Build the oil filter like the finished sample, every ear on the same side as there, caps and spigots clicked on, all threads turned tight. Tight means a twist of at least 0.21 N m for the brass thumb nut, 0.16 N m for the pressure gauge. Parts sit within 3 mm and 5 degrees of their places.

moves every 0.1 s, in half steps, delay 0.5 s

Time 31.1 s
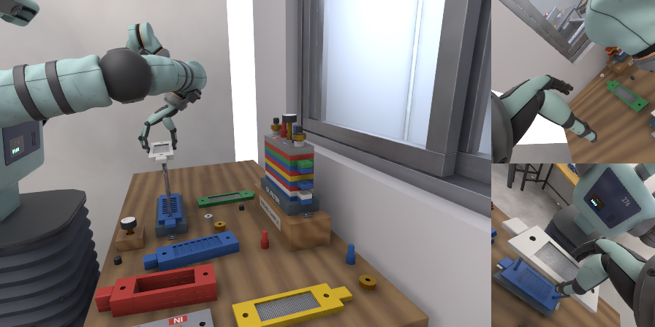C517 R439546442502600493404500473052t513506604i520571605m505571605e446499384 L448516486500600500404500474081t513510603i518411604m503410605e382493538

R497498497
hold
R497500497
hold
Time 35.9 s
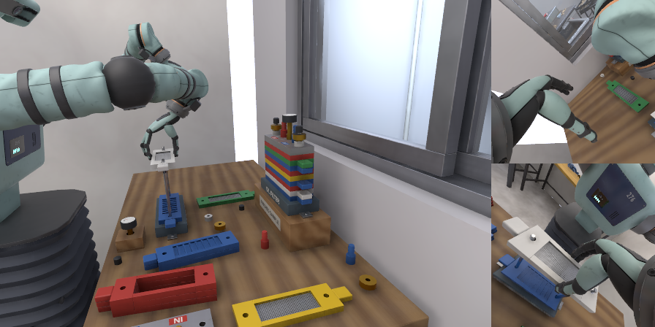C517 R440551443501600492404499473052t513506605i519571605m505571605e446502385 L448516486500600500404500474081t513510603i518411604m503410605e382493538

R497500497
R497500497
R497500497
R497500497
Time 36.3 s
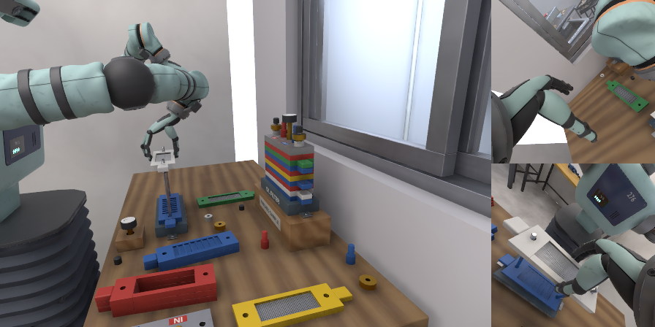C517 R440552443501600492404499473052t513506605i519571605m505571605e446503385 L448516486500600500404500474081t513510603i518411604m503410605e382493538

R497500497
R497500497
R499500499
R499500499
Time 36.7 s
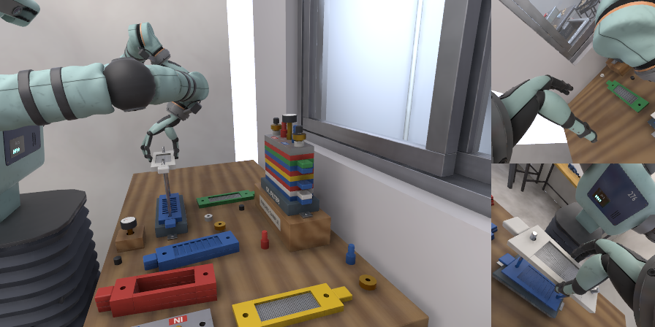C517 R440552443501600492404499473052t513506605i519571605m505571605e446503385 L448516486500600500404500474081t513510603i518411604m503410605e382493537

R497500497
R497500497
R497500497497500500500
R497500497
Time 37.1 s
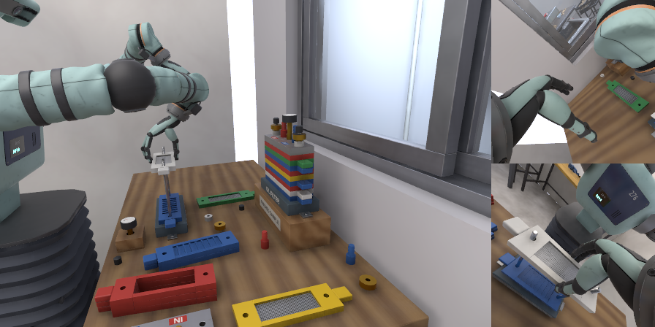C517 R440553443501600493404499473052t513506605i519571605m505571605e446504385 L448516486500600500404500474081t513510603i518411604m503410605e382493537

R497500497500500500500
R499502496
hold
R497500497
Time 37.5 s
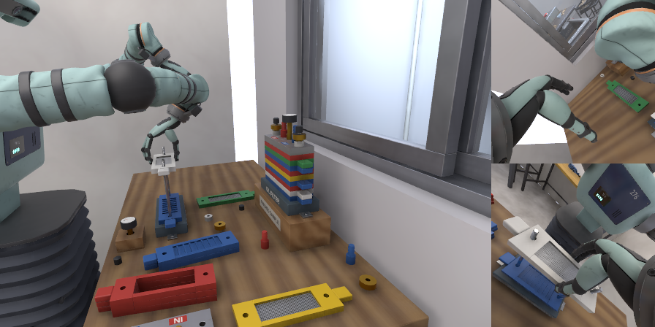C517 R440554443501600492404499473052t513506605i519571605m505571605e446504385 L448516486500600500404500474081t513510603i518411604m503410605e382493537

R499500499
R499500499
R497500497t501532494m501486498
R497500497
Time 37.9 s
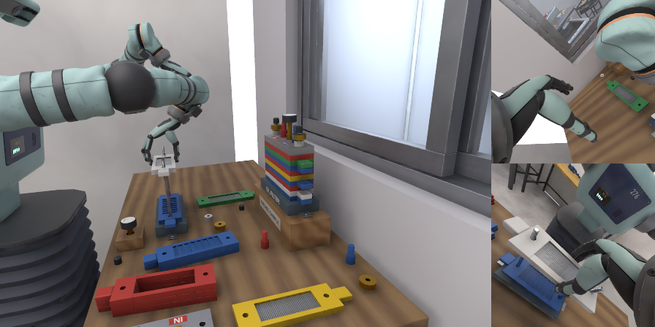C517 R440555443501600492404499472052t513506605i519571605m505571605e446505385 L448516486500600500404500474081t513510603i518411604m503410605e382493537

R497500497
R497502497
hold
R497500497
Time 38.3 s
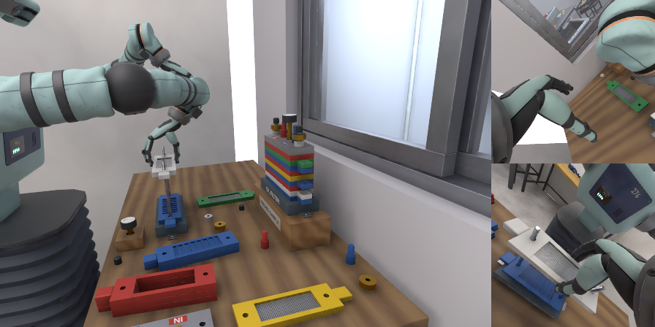C517 R440556443501600492404499473052t513506605i519571605m505571605e446505385 L448516487500600500404500474081t513510603i518411604m503410605e382493537

R497500497500502500500
R497500497
R497500497500502500500
R497500497
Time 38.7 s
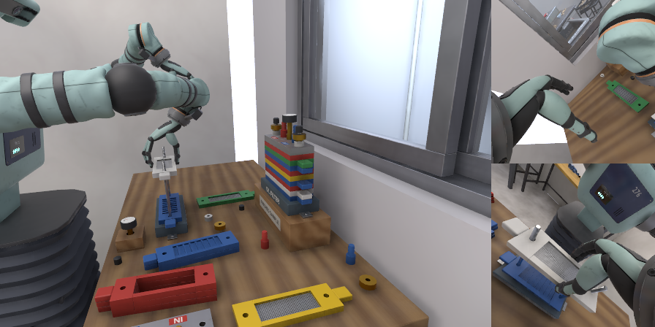C517 R440557443501600492404499473052t513506604i520571605m506571605e446506385 L448516486500600500404500474081t513510603i518411604m503410605e382493538

R499500496500502500500
R499500496
R497500497
R499500499
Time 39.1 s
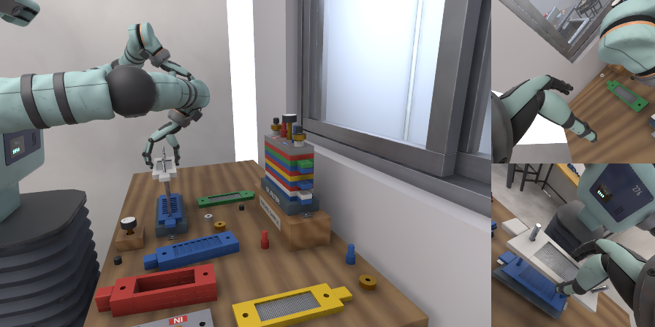C517 R440557443501600491404498474052t512506604i520571605m506571605e446506385 L448516486500600500404500474081t513510603i518411604m503410605e382493537

R499500499500502500500
R497500497
R497500497
R497502497t504532494i499484498m499485497
